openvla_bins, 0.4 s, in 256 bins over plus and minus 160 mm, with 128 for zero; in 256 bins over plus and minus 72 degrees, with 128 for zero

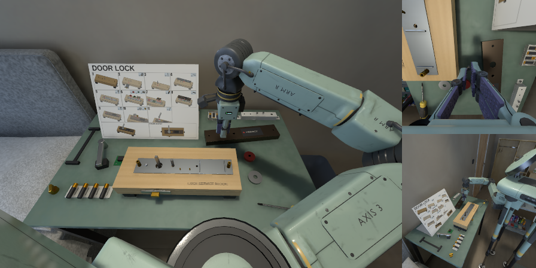R 77 -9 547, 1 66 75, 2 -75 66, 8. Base. Head 22 48. Camera 537, 0 -67 -74

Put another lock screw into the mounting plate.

79 169 79 128 128 128 0 128 128 128 128 128
